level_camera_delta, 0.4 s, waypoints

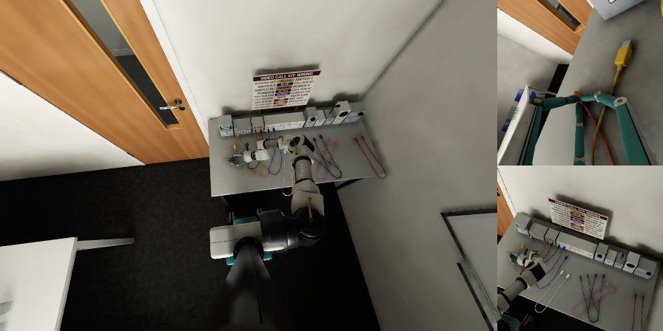R -150 1191 511, -86 50 10, 49 87 -6, 6, tips 0 -9 199, 10 3 198, -8 3 199. Base. Camera 1203, 0 93 36, 100 0 0

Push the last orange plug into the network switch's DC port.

R500501500500500500494t500502500i497501500m504500500 B500500500
